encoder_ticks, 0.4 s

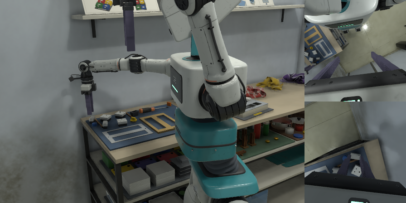R joints 86 55 -89 35 -89 87 -12, 518 -606 78, 0 0 -100, -15 -99 0, 37. L joints 162 9 -113 70 -21 109 -122, 303 37 518, 0 0 -100, 0 100 0, 128. Torso joints 392. Base. Camera 348 1007 634, -11 -95 -31, -99 13 -4
3029,2673,1031,2443,1033,3036,1914,37,3896,2145,758,2844,1812,3292,662,128,392,0,0,2048

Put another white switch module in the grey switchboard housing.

3009,2682,1032,2457,1038,3019,1938,59,3896,2145,758,2844,1812,3292,662,128,392,0,0,2048
